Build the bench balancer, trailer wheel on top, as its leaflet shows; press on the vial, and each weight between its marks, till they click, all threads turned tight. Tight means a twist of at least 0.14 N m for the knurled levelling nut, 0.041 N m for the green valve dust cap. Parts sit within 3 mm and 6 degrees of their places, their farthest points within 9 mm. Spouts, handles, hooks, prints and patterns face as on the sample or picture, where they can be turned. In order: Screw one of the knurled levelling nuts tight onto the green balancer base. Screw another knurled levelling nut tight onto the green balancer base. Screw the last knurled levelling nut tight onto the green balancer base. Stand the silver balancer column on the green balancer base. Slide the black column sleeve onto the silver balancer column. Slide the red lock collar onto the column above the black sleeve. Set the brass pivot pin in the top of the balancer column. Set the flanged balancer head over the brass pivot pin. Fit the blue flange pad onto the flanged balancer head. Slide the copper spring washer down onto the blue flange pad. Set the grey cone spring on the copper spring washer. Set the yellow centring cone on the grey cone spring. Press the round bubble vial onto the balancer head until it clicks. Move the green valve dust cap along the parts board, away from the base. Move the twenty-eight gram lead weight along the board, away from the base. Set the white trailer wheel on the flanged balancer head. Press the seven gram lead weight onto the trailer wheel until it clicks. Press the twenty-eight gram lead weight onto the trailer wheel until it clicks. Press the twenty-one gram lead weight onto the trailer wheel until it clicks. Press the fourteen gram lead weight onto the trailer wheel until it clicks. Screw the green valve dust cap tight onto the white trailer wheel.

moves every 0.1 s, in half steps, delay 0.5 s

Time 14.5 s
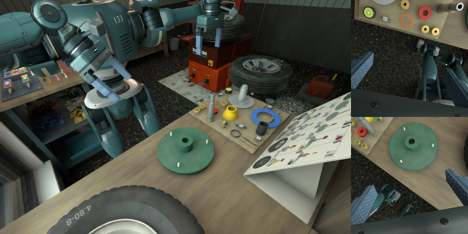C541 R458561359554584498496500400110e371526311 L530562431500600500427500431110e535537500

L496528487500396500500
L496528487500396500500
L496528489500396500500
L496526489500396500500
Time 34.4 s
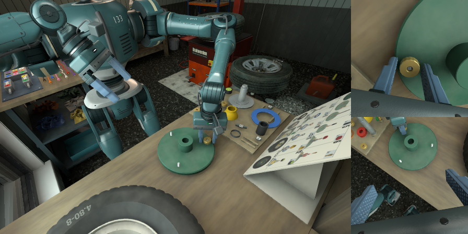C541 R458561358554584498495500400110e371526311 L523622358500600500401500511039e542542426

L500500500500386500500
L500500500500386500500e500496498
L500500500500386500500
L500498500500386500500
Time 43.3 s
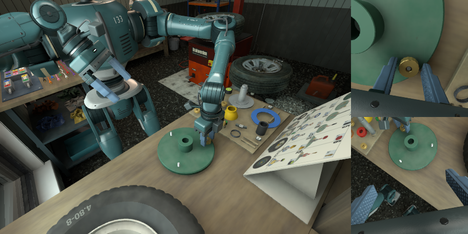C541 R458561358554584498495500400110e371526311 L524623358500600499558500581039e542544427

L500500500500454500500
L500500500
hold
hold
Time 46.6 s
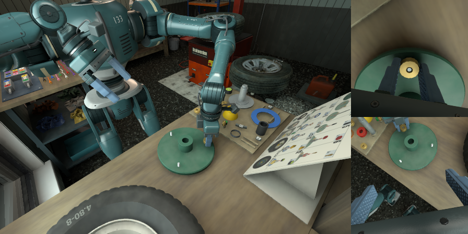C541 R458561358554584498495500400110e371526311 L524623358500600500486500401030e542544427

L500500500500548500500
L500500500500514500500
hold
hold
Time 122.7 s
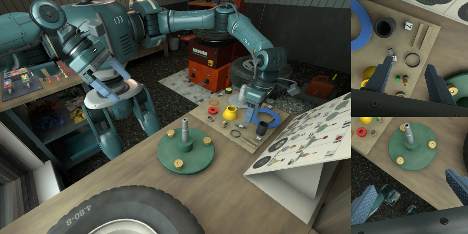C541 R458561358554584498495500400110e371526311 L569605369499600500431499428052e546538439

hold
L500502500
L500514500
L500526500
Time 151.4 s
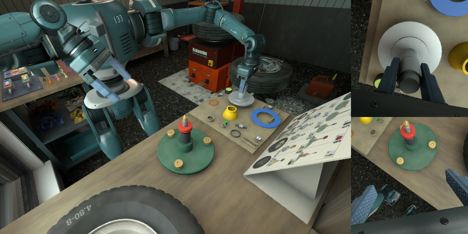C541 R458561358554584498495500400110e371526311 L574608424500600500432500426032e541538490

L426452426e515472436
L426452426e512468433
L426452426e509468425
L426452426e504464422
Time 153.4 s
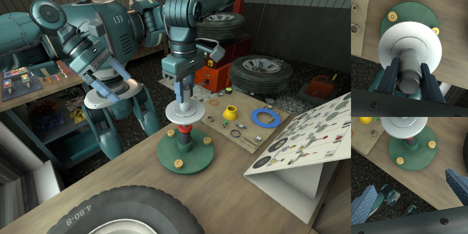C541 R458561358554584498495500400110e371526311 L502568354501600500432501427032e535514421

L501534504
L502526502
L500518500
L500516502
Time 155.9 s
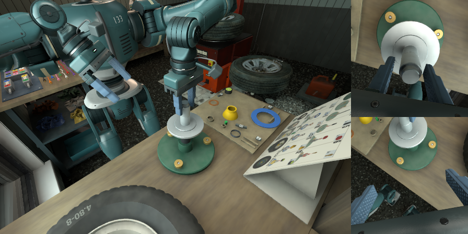C541 R458561358554584498495500400110e371526311 L503575354501600500432500427047e537517421

L594548550504486497500e525526563
L592552549504486497500e520524557
L590554549504486497500e516524554
L592556549502486498500
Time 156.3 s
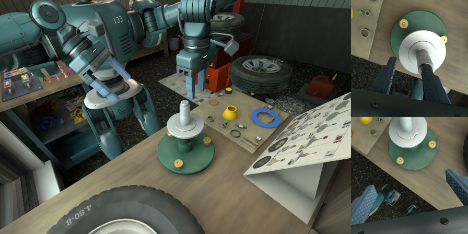C541 R458561358554584498495500400110e371526311 L516569361501600501437501422042e541516432

L592554549502488498500
L592552547502488498500
L592552547502486498500
L592554549504486497500
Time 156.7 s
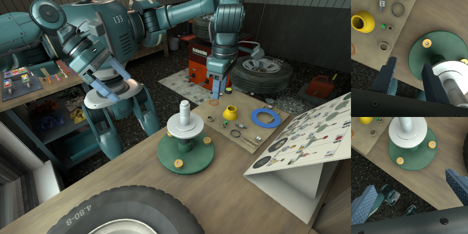C541 R458561358554584498495500400110e371526311 L533578370502600503444503417042e545520441

L590554549504486497500
L592554549504486497500
L592554549502486498500e502516510
L592552549502488498500
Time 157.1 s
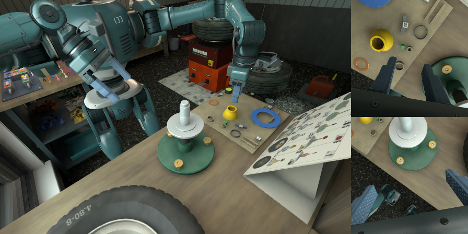C541 R458561358554584498495500400110e371526311 L555590381503600504454505411042e547528453

L592552549502488498500
L585550546502488498500
L572542538502488498500
L554530527502492498500
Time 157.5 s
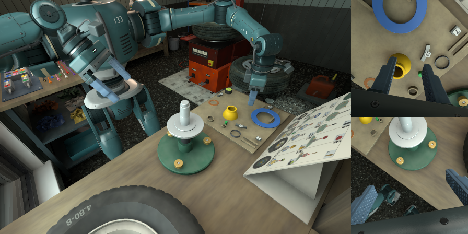C541 R458561358554584498495500400110e371526311 L572600390503600507462507408042e548532457

L529516513
hold
L500500500
hold
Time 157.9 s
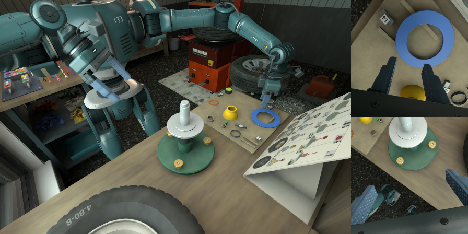C541 R458561358554584498495500400110e371526311 L590611400503600508470509405042e548537456

L500502500500498500500
L500518502
L500532502
L503538504
L502538502
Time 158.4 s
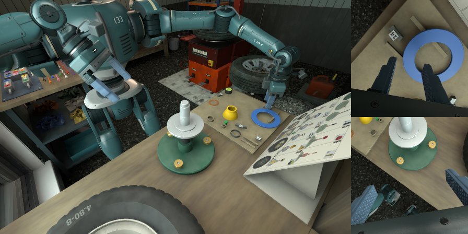C541 R458561358554584498495500400110e371526311 L596614403504600509473509404042e548539454

L500532502
L500524502
L500512502
hold
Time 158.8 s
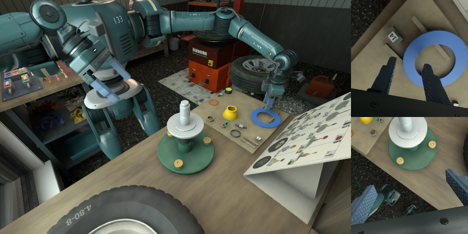C541 R458561358554584498495500400110e371526311 L596618403503600509474509404042e548541453

L500500500
L500500500502500500477
hold
hold
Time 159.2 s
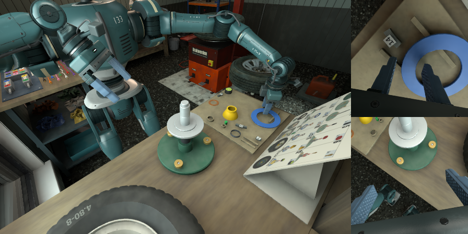C541 R458561358554584498495500400110e371526311 L596624403503600509473509404042e548544452

hold
hold
hold
hold
hold
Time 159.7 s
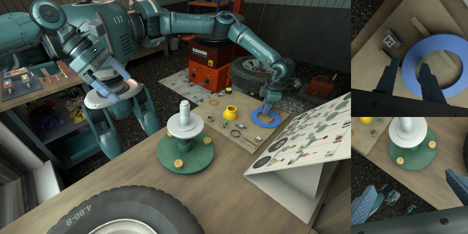C541 R458561358554584498495500400110e371526311 L596625403504599510473510404025e548544451

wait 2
L497476496492500501500
L491452494487500504500
L471432485485500505500
L447428475489500504500
L427428464494500503500e497462531
L414436463
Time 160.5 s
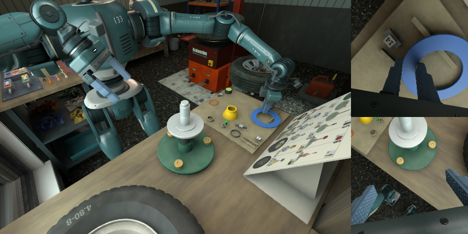C541 R458561358554584498495500400110e371526311 L596623403503600508473509404022e548543453

L408438462
L410440463
L410438461
L410440461
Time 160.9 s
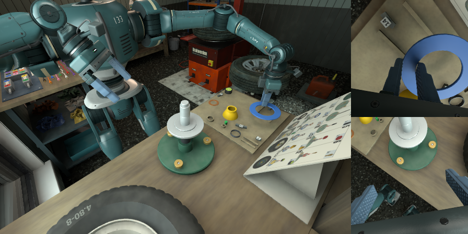C541 R458561358554584498495500400110e371526311 L586609399501600500473500404022e548537461

L409438459
L409438459e498470476
L410440461e497466470
L410440461e496468464
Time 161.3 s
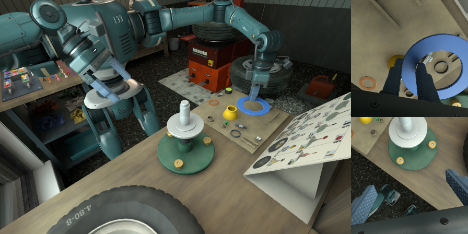C541 R458561358554584498495500400110e371526311 L567596391501600500473500404022e548532463

L410438461e493466461
L410440461
L408442462
L407450460
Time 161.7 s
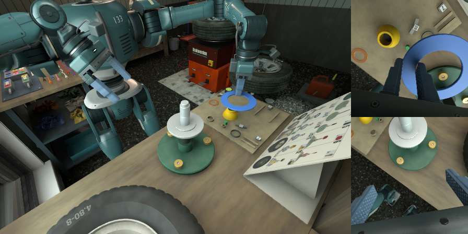C541 R458561358554584498495500400110e371526311 L548583383501600500473500404022e547526458

L403468456
L401490457e478472433
L416502464
L437502475
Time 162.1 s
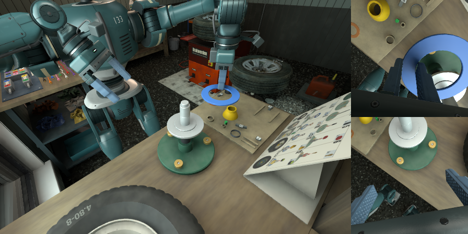C541 R458561358554584498495500400110e371526311 L532572376501600500473500404022e546520451

L465500486
hold
hold
hold
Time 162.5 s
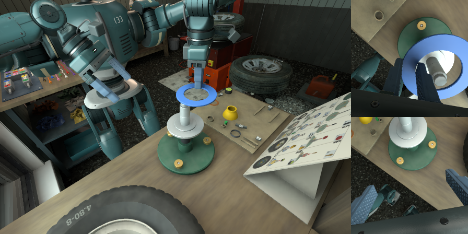C541 R458561358554584498495500400110e371526311 L510567367501600501473501404022e541513435

hold
L500520500
L500542500
L500556502
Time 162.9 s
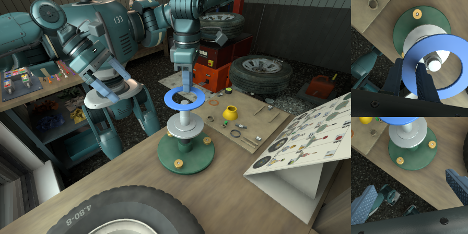C541 R458561358554584498495500400110e371526311 L506567365501600500473500404022e540513432

L500556502
L500556502
L500556500
L500556500
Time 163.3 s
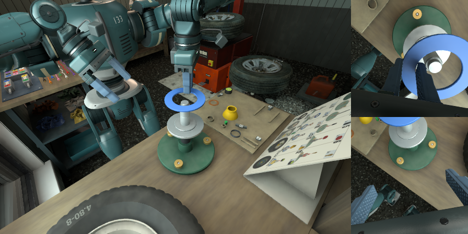C541 R458561358554584498495500400110e371526311 L505570365501600500473500404022e540513432

L500556500e503520493
L500544500e501512496
L500528500498502500500
L498514500
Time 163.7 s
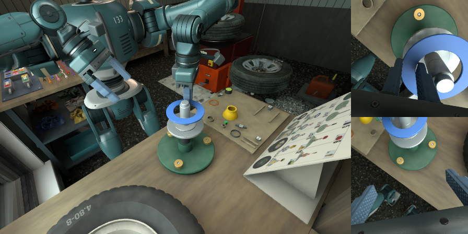C541 R458561358554584498495500400110e371526311 L506583365501600500473500404022e541520430

hold
L500500500
hold
L500498500500500500510
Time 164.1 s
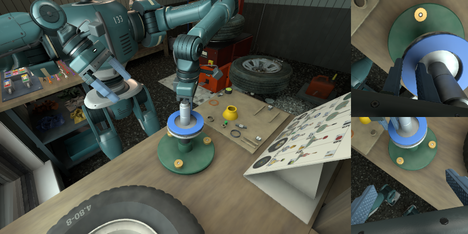C541 R458561358554584498495500400110e371526311 L506592365501600500473500404022e542523429

L500500500500498500507
L500500500
L500500500500500500500
hold
hold
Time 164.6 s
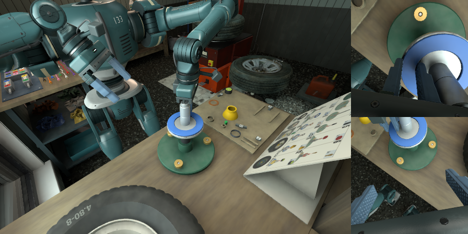C541 R458561358554584498495500400110e371526311 L506593365501600500472500404023e542524429

L500476500
L500452500
L500428500
L502414500500500500540
L502408502500500500540
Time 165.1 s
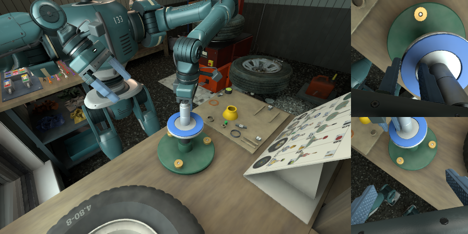C541 R458561358554584498495500400110e371526311 L506593365501600500473500404029e542524429

L506416509500502500539
L521460537502510500500e507484541
L538510564502518500500e521508569
L547546579500520500500
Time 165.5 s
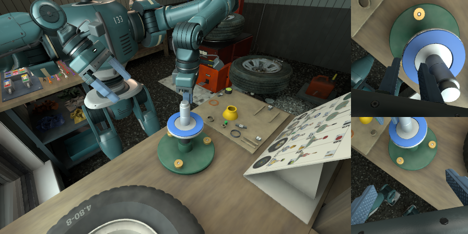C541 R458561358554584498495500400110e371526311 L506579365501600499473500404031e541518431

L547562581500520500500
L544568577500520500500
L542570578500520500500
L544570577502520500500
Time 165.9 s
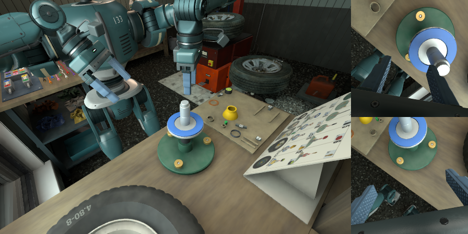C541 R458561358554584498495500400110e371526311 L510570372501600500466500406067e543515440

L544570577502520500500
L544568577500520500500
L545568579500520500500
L544568577500520500500
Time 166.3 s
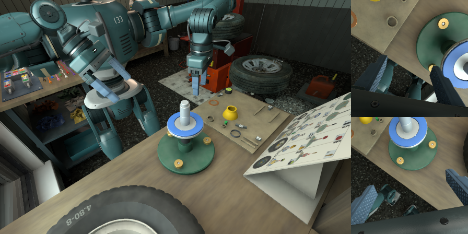C541 R458561358554584498495500400110e371526311 L519584389501600499453499412070e547525459

L544568577502520500500
L546568577502520500500
L544566573500520500500
L536556563500516498500
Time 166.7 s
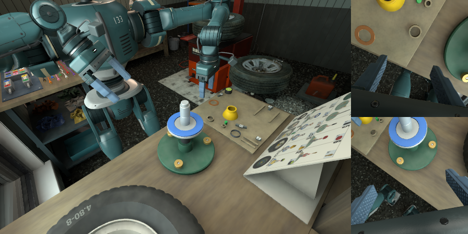C541 R458561358554584498495500400110e371526311 L529598405500600499441500419070e545534478

L527540546500512498500
L514520524
L506506509
hold
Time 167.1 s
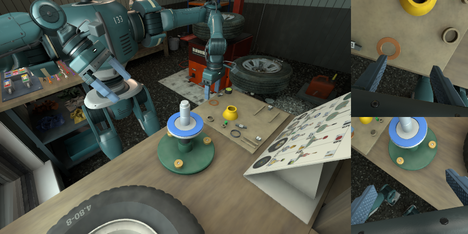C541 R458561358554584498495500400110e371526311 L538613421500600500430500429070e538540494

hold
L500516498
L500534498
L498542500
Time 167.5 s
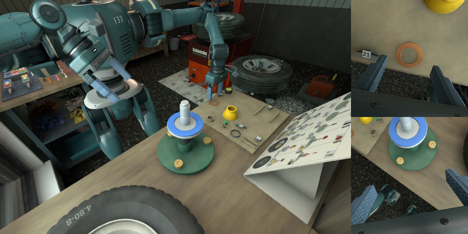C541 R458561358554584498495500400110e371526311 L542618427501600499426500433070e535541499

L500536500
L500530500
L500524500
L500514500
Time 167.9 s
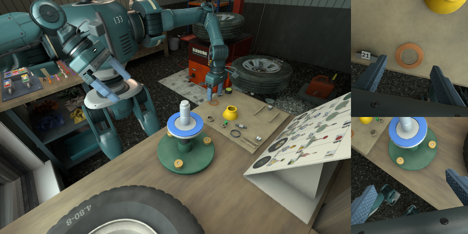C541 R458561358554584498495500400110e371526311 L542620427501600499426500433070e536541498

L500504500500502502500
L500502500
hold
hold
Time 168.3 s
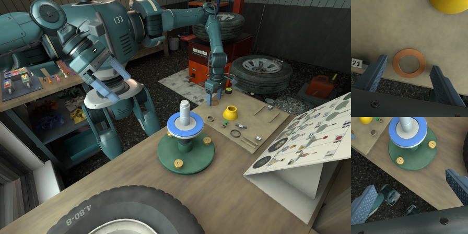C541 R458561358554584498495500400110e371526311 L542628427501600500426500433070e538541495

L500502500500500500481
hold
hold
hold
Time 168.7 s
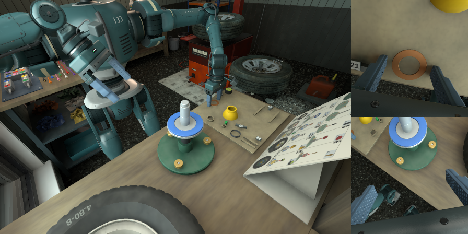C541 R458561358554584498495500400110e371526311 L541628427500600500426500433070e538541495

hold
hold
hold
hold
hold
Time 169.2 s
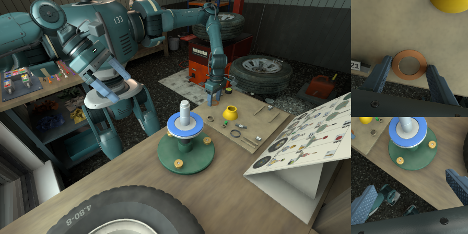C541 R458561358554584498495500400110e371526311 L542628427500600500426500433054e538542495

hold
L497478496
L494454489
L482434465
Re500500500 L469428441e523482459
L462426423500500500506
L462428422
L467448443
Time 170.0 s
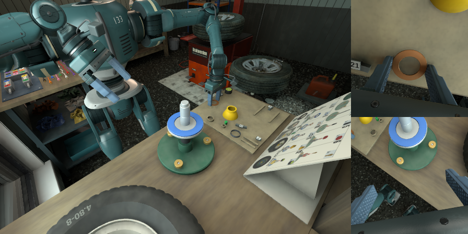C541 R458561358554584498495500400110e371526311 L541626426500600500426500433053e537541495

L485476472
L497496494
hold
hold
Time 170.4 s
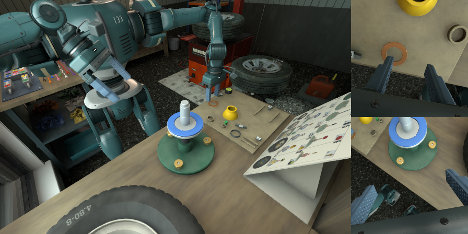C541 R458561358554584498495500400110e371526311 L536612416500600500426500433051e541538488

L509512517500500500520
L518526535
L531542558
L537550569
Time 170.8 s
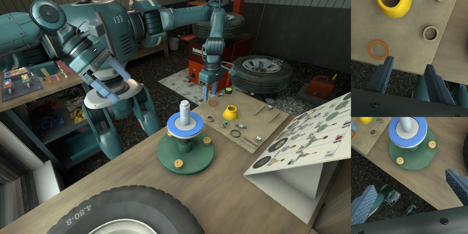C541 R458561358554584498495500400110e371526311 L532606409500600500426500433050e544536481

L534546563
L525534546
L513518526
hold
